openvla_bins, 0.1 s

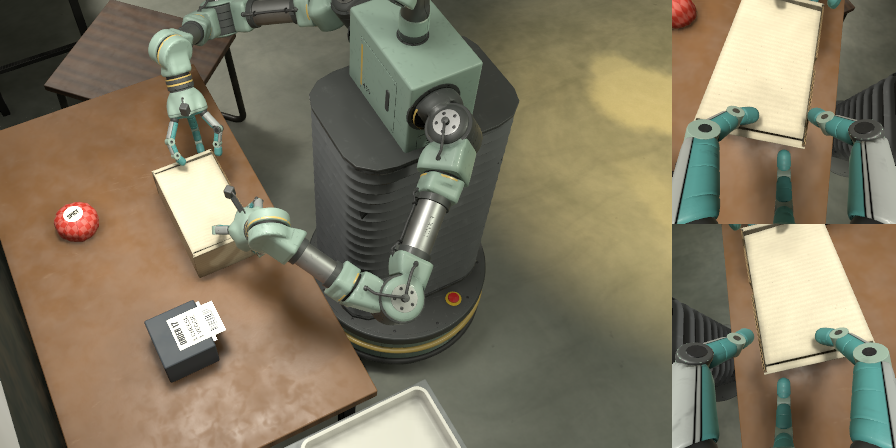R -312 -164 1850, 23 93 30, -91 9 41, 79, tips 0 -47 147, 42 24 147, -41 23 147. L -206 8 1733, -35 -2 94, 42 -90 14, 64, tips 0 39 147, 35 -20 147, -34 -20 147. Base. Camera 1553, 0 -56 -83

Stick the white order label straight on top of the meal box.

123 123 121 127 136 132 125 128 129 128 128 128 128 129 128 128 130 139 116 132 120 127 75 128 125 128 127 130 128 130 129 128 128 128 128
